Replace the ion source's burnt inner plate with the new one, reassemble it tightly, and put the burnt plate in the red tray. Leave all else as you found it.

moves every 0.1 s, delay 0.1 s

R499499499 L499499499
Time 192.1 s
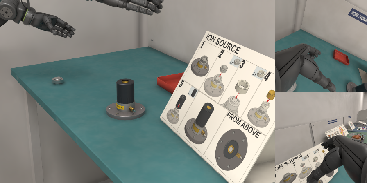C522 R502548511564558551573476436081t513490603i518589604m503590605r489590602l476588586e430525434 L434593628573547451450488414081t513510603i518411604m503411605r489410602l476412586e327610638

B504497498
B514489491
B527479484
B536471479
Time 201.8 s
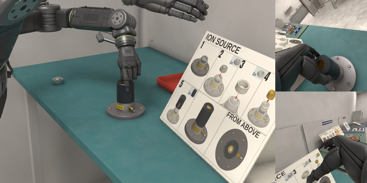C522 R525548493568558545567476430081t513490603i518589604m503590605r489590602l476588586e447525422 L489622573500600500479500598034t513492604i513428605m505463562r492467555l482467550e421581629

Lt502471494i503532493r500500497l501500498
L499499501500495500500t502469493i503533492m500500497l501500498
L499499501500486500500r500500498
L499499501500477500500m500500497r500500498l500500498e487492509
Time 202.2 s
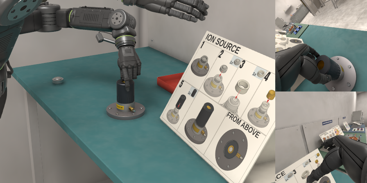C522 R525548493568558545567476430081t513490603i518589604m503590605r489590602l476588586e447525422 L489622573499600500474500596032t512491604i512429605m505463558r492467552l483467547e420581629

L499499501500472499500r500500498l500500498
L500499501500464499500
L500499502500453500500t510470493m500500498r500500498l500500498
L500500502500443500500
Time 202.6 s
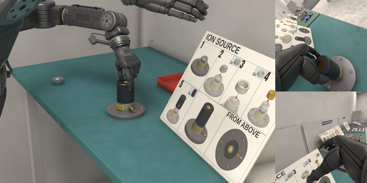C522 R525548493568558545567476430081t513490603i518589604m503590605r489590602l476588586e447525422 L489622573500600500445499584031t507490604i514430605m505463556r492467550l482467545e416578632

L500500502500438499500
L499499501500436499500i503532493m500499498r500499499l500499499
L499499500500436499500
L499499499500435498500t500470493e526482482
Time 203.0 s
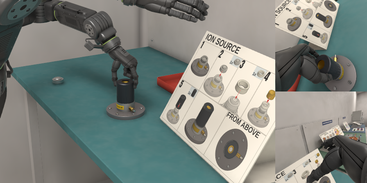C522 R526548493568558545567476430081t513490603i518589604m503590605r489590602l476588586e447525422 L489622573498600500404498529032t516490604i511429605m505463553r492466549l482467544e413573633

L499499499500436498500e534463471
L499499499501436499500t499470493r499499499l500499499e539447459
L500499500501436500500e540438447
L500499501502435500500e538434433
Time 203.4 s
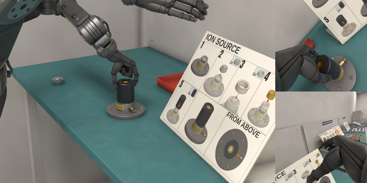C522 R525548493568558545567476430081t513490603i518589604m503590605r489590602l476588586e447525422 L489622573499600498410498457032t513490604i511429605m505462553r492466548l482466543e423563626

L499499501502435500500e533437424
L499499502502435500500i505532492r500499499e528447420
L499499502502435500500e523461421
L499499501502447499500e516476435
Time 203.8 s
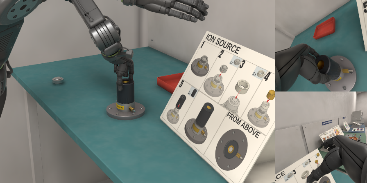C522 R526548493568558545567476430081t513490603i518589604m503590605r489590602l476588586e447525422 L489622573499600499462499407032t512491604i512430605m505462553r491465547l482465543e434543603

L499498501501467499500
hold
L499499501
hold
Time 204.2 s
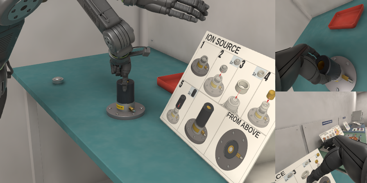C522 R526548493568558545567476430081t513490603i518589604m503590605r489590602l476588586e447525422 L489621573500600500500500400033t511491604i513430605m505462553r491464547l482465542e438537587

hold
L499499501501501500500t502476496i502524496e500497495
L499499501500503500500t501492500i501508500e499495494
L499499501500508500500t500501500i500499500e497493496
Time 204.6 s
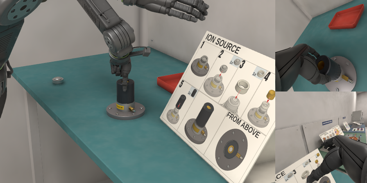C522 R526548493568558545567476430081t513490603i518589604m503590605r489590602l476588586e447525422 L489621573500600500499500400033t511492604i512430605m505462553r491464547l482465542e438536587

L499500501500516500500t500501500i500499500
L499500501500533500500t500501500i500498500
L498500501500550500500t499501500i500498500e483496535
L498500500500562500500t499505499i500495500m500500501r500500501l500500501e478509559
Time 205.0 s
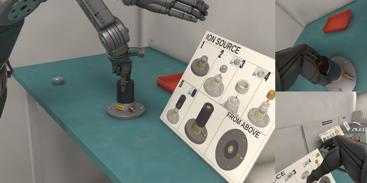C522 R526548493568558545567476430081t513490603i518589604m503590605r489590602l476588586e447525422 L490621573500600500476500403038t512495605i512428605m505462553r491464547l482465542e436534587

L498499500500567500500t500505499m500501505r500502503l500501503e473517568
L498499500499569499500t501503500i500498500m500502506r500501505l500502505e468525571
L498499500499570499500t501500500m500501506r500501503l500501503e464532568
L498499500499570499500t501498501m500500505r500500502e463533561
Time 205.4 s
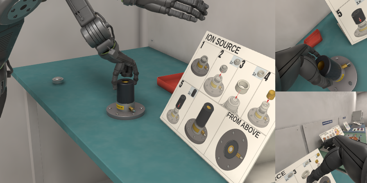C522 R526548493567558545567476430081t513490603i518589604m503590605r489590602l476588586e447525422 L489622573499600500415499447043t512499604i512424605m505464558r492466551l482467546e428537607

L498499500499569499500i500501500r500499503l501500501e466534550
L499499501499565499500
L500499501499560499500t500499500r500500502l500500501
L501499501499557498500r500500501l500500501e490537522
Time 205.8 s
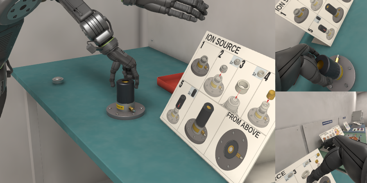C522 R525548493568558545567476430081t513490603i518589604m503590605r489590602l476588586e447525422 L489622572498600501403498523041t513498605i512424605m505464562r492465554l482467548e417547624

L501498500498557498500r500500501l500500501e496555522
L501499501498560499500r500500501l500500501
L499499502498564500500l500500501
L499499500497567500500r500501501e527541489
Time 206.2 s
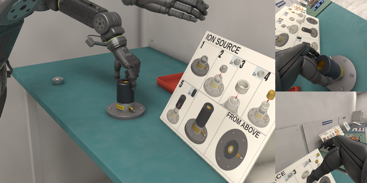C522 R525548493568558545567476430081t513490603i518589604m503590605r489590602l476588586e447525422 L489622573499600502438498578040t513497605i512424605m505463562r492465555l482467549e415561630

L498499499497569500500l501500501e537526477
L499499497497563500500e538511471
L499499498498543500500
L499499498499522501500
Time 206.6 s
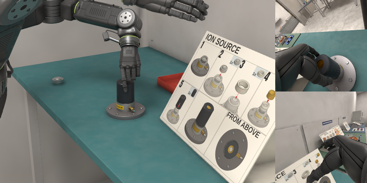C522 R526548493568558545567476430081t513490603i518589604m503590605r489590602l476588586e447525422 L490622573500600500513500599040t513497605i512424605m505463562r492466556l482467550e427571623

L498499500
hold
hold
Li500502500
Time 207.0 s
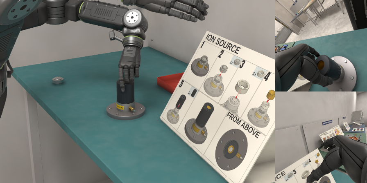C522 R525548493568558545567476430081t513490603i518589604m503590605r489590602l476588586e447525422 L489621573500600500520500598040t513497605i512424605m505463562r492466556l482467550e429571622

Lt500496500i500506500
hold
Lt500496500i500506500
Lt499500500i501500500
Lt500495500i501507500r500500499
Lt501486499i501515499m500500498r500500498l500500498
Lt502479498i502523497m500500497r500500497
hold
L499500500500484499500t502478497i502524496m500500497r500500498l501500498
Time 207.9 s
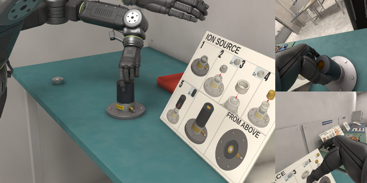C522 R526548493568558545567476430081t513490603i518589604m503590605r489590602l476588586e447525422 L489622572499600500520500598033t512492605i512430605m505463560r492466553l482467548e429571622

L499500501501461499500r500500498e475490520
L498500501501441499500i502523496m500500497r500500498l501500498
L498499501500431500500r500500498l500500498e463469522
L498499501499433499500
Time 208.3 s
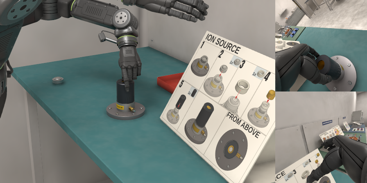C522 R525548493568558545567476430081t513490603i518589604m503590605r489590602l476588586e447525422 L489622573499600502465498594033t512492605i512430605m505463556r492467551l483467546e420566628

L499499500498438499500m500500498r500500498l500500498
L498499500499444499500
L497500499499446499500e497465489
L498500499499446499500m500499498r500499499l500499499e504483490
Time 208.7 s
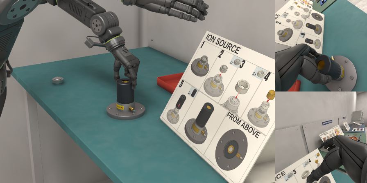C522 R525548493568558545567476430081t513490603i518589604m503590605r489590602l476588586e447524422 L489622573499600501418499557033t512492605i512430605m505463554r492467549l482467544e415554628

L498499499500442499500
L499499500500436498500
L499499499501432498500e533493471
L500499499501429499500t504479497r500499499l500499500e540484456
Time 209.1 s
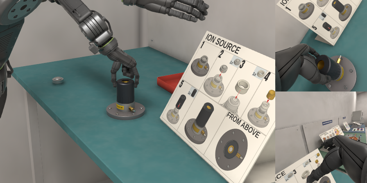C522 R526548493568558545567476430081t513490603i518589604m503590605r489590602l476588586e447525422 L489622573499600499400499492033t512492605i512429605m505462553r492466548l482466543e417549625

L500499498501428500500e541469438
L499499499501428500500e539464425
L499499499502427500500e534468421
L499499500502427500500r499499499e529477420
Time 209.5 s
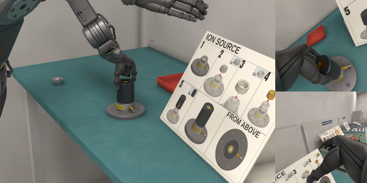C522 R525548493568558545567476430081t513490603i518589604m503590605r489590602l476588586e447525422 L489622573499600498438498421033t512492605i512430605m505462553r492465548l482465543e430541608

L500499499502438500500e522489435
L500499499501460500500
hold
hold
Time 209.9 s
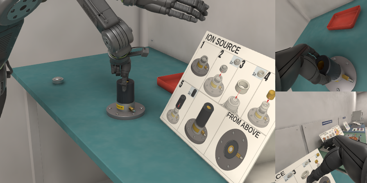C522 R526548493568558545567476430081t513490603i518589604m503590605r489590602l476588586e447525422 L489621573500600500498500400033t511492604i512430605m505462553r491464547l482465543e437535586

L499499499
hold
Lt504482498i502518498
L500499499500501500500t502493500i501507500
L500499499500503500500t500501500i500499500
L499500500500508500500t500501500
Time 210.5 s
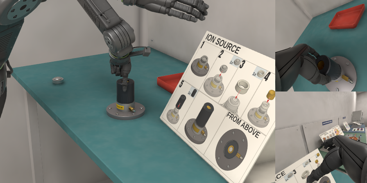C522 R526548493568558545567476430081t513490603i518589604m503590605r489590602l476588586e447525422 L489621573500600500500500400034t511492604i512429605m505462553r491464547l482465543e438535585

L499500500500515500500t500502500i500499500
L499499500500531500500t500502500i500499500e489490511
L498499500500548501500t500504500i500497500e483494531
L498499501500561500500e478503552
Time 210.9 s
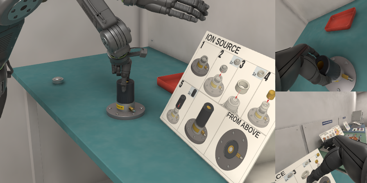C522 R526548493568558545567476430081t513490603i518589604m503590605r489590602l476588586e447525422 L490622572500600500484500401037t511495604i511427605m505462553r491464547l482465543e436534587

L498499500500567500500t501502500i501498500m500501504r500500503l500502502e474514566
L498500500499569500500m500500505r500501503l501502503e470528574
L498500500499569499500m500500505r500502506l500501505e465533571
L498500501499569499500t501499500m500500505r500501503l500500504e463537565
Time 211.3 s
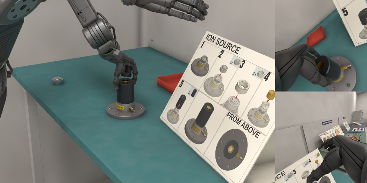C522 R525548493568558545567476430081t513490603i518589604m503590605r489590602l476588586e447525422 L489621572499600500422499437041t512498604i512424605m505463556r491465549l482467545e428537605

L498499501500569499500m500500504r500500503l500500503e465534552
L498499502500566499500m500500503r500500502e471530539
L499499502499562499500m500500502
L501498502498559499500r500500502l501500501e488533522
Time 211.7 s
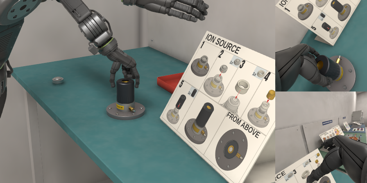C522 R525548493568558545567476430081t513490603i518589604m503590605r489590602l476588586e447525422 L489622572498600501401498512041t512497604i512424605m505463561r491466554l482467549e417547624

L502498501498558499500
L501499501498559499500r500500501
L500499500498562499500
L499499500498566500500e527540490
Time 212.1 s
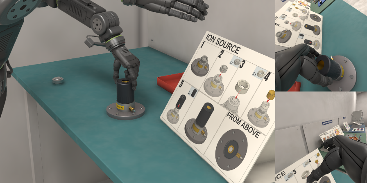C522 R525548493568558545567476430081t513490603i518589604m503590605r489590602l476588586e447525422 L489621573499600502430498572041t512497604i512424605m505463562r491466555l482467550e415559630

L499499499497568501500
L499499498497565501500e539517471
L498499498498545501500
L498499498499524500500
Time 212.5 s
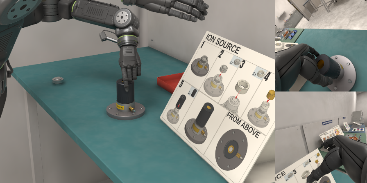C522 R526548493568558545567476430081t513490603i518589604m503590605r489590602l476588586e447525422 L489622573500600501499499600041t512497604i512424605m505463562r491466555l482467550e425571625

L498499499
hold
hold
Li500501500
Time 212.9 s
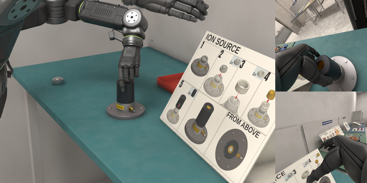C522 R525548493568558545567476430081t513490603i518589604m503590605r489590602l476588586e447525422 L489621573500600500520500598041t512497604i512424605m505463562r491466555l482467550e428571622

Lt500496500i500506500
hold
Lt500496500i500506500
Lt500496500i500501500
Lt500496500i500506500
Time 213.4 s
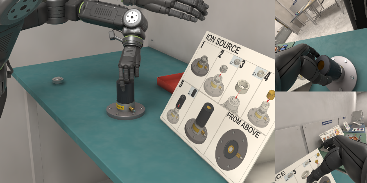C522 R526548493568558545567476430081t513490603i518589604m503590605r489590602l476588586e447525422 L489621572500600500520500598034t512493604i512429605m505463562r491466555l482467550e429571622

Lt501488499i501514499m500500498r500500498l500500498
Lt501480498i502522497m500500497
Lt501480498i502522497r500500498
L499499501500486500500t501478497i502524496m500500497r500500498l501500498
L499500501500463500500r500500498e478490518
L499500501500443500500m500500497r500500498l501500498
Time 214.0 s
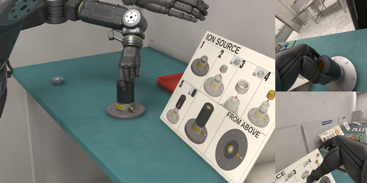C522 R526548493568558545567476430081t513490603i518589604m503590605r489590602l476588586e447525422 L489621572500600500512500599033t512492605i512431605m505463558r492466552l482467547e428571622

L499499501500432500500i503523496r500500498l500500498
L499499501499432499500e469461513
L499499500499437499500t502478497m500500498r500500498l500500498
L498499500499443499500
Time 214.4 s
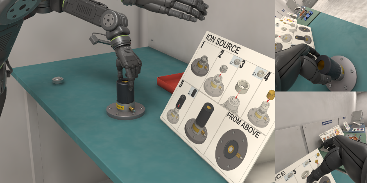C522 R525548493568558545567476430081t513490603i518589604m503590605r489590602l476588586e447524422 L490621573499600502442498581033t512492605i514430605m505463556r492466550l482467545e417563629

L497500500499447499500e497457485
L497500499499448499500i501523496m500499498r500499498l500499499e502481490
L498499499499447499500
L499499500500441499500
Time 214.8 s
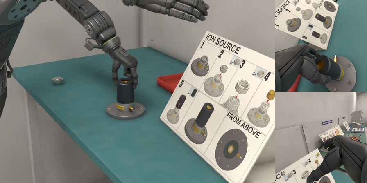C522 R526548493568558545567476430081t513490603i518589604m503590605r489590602l476588586e447524422 L489621572499600500405499532033t510492604i513430605m505462553r492466548l482466544e415548626

L499499500501434499500t506478497r500499499l500499499
L499499500501429499500e538489462
L499499499501428499500e541479447
L499499499501428500500e540468431
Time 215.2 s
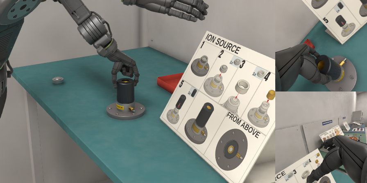C522 R525548493568558545567476430081t513490603i518589604m503590605r489590602l476588586e447525422 L489621573499600499409499458033t513492605i513430605m505462553r492465547l482465543e422547620

L499500499502428500500e536468422
L499499499502427500500e531475420
L499499499502432500500e524484426
L500499498501453500500
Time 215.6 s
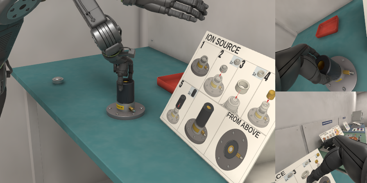C522 R525548493568558545567476430081t513490603i518589604m503590605r489590602l476588586e447524422 L489621573500600499470499405033t513492605i512431605m505462553r492465547l482465543e434537597

L500499499500475500500e508497471
hold
hold
hold
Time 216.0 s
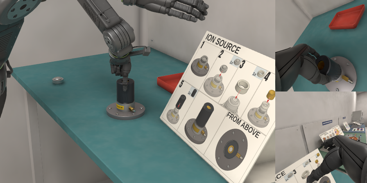C522 R525548493568558545567476430081t513490603i518589604m503590605r489590602l476588586e447524422 L489621573501600500501500400033t512492605i512431605m505462553r492465547l482465543e437535584

Lt503479497i502522496r500499500
L499500499500502501500t502490499i501511499
L499500499500504501500t501500500i501500500r500501500
L499499499500509501500t500501500i500499500r500501500
L499499499500516500500t500501500i500499500
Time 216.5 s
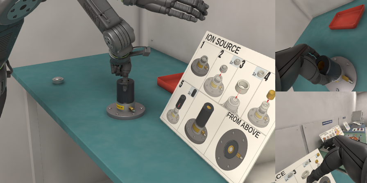C522 R526548493568558545567476430081t513490603i518589604m503590605r489590602l476588586e447525422 L489621573500600500499500400035t512493604i512430605m505462553r492464547l482465543e437534584

L499500500500533500500t500502500i500499500
L498500500500550500500t500503500i500498500e483497537
L498499500500562500500t500503500i501497500e478505556
L498499500499567500500m500500501r500500501l500500501e474519572
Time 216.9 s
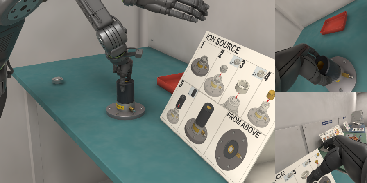C522 R526548493568558545567476430081t513490603i518589604m503590605r489590602l476588586e447525422 L490621573500600500468500405038t512495604i512427605m505462553r492465547l482465543e434532588

L498499501499569500500m500501504r500502502e469529576
L498500501499570500500m500500505r500501505l500501503e465536573
L498499501500569499500m500500505r500501504l501502505
L498499501499569499500t501500500m500500505e465533551
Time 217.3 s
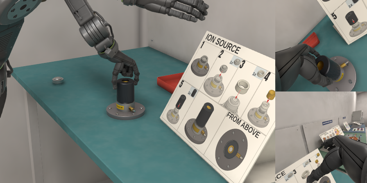C522 R526548493567558545567476430081t513490603i518589604m503590605r489590602l476588586e447525422 L489621572498600500410499456041t512497604i513425605m505463556r492466549l482465544e425539612

L498499501499565499500m500501504r500500502l500500503
L500499502499561499500m500501503l500500501e481527527
L501499502499557498500r500500502l500500502
L502499501498556499500
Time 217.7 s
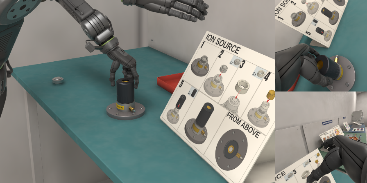C522 R525548493568558545567476430081t513490603i518589604m503590605r489590602l476588586e447525422 L489621572498600502408498539041t513497604i513424605m505463562r492466553l482467549e415551627

L501499501498558499500r500500502
L499499500498562500500
L499499500498566500500
L498499499498569501500e536532479
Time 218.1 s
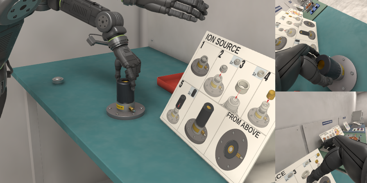C522 R525548493568558545567476430081t513490603i518589604m503590605r489590602l476588586e447525422 L489621573500600502445498583041t513497604i513424605m505464562r492466555l482467550e416563630

L498499498497565501500e538518472
L498499498497545501500
L499499498498524501500
hold
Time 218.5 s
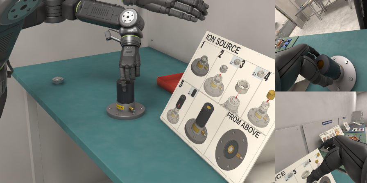C522 R526548493568558545567476430081t513490603i518589604m503590605r489590602l476588586e447525422 L489621573500600500514500599041t513497604i513424605m505464562r492466555l482467550e427571623

hold
hold
Li500502500
Lt500495500i500506500
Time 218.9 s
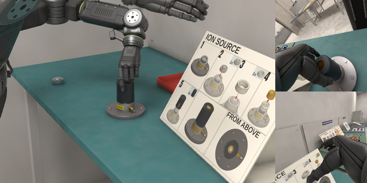C522 R525548493568558545567476430081t513490603i518589604m503590605r489590602l476588586e447525422 L489621573500600500521501598041t513497604i513424605m505464562r492466555l482467550e429571622

Li500506500
Li500506500
Lt500501500i500501500
Lt500492500i501509500m500500499r500500499l500500499
Lt501484499i502517499m500500497r500500498l500500498
Lt501478498i502523497r500500497
